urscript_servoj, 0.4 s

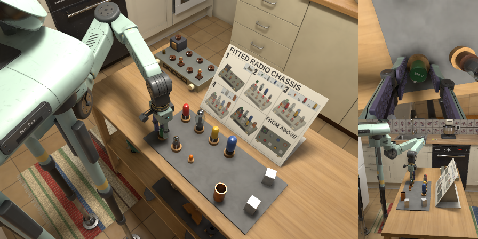R joints -15 106 87 143 78 79 85, 382 -247 48, 0 0 -100, -54 -84 0, 40. Torso joints 618. Base. Camera -177 -581 908, 57 27 -77, 42 -91 0
servoj([-0.2653, 1.8428, 1.5249, 2.4981, 1.3690, 1.3818, 1.4899])
rq_move(171)
set_torso([0.618])
set_base([0.000, 0.000, 0.0000])

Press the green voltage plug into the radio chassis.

rq_move(220)
set_base([0.000, 0.000, -0.0001])
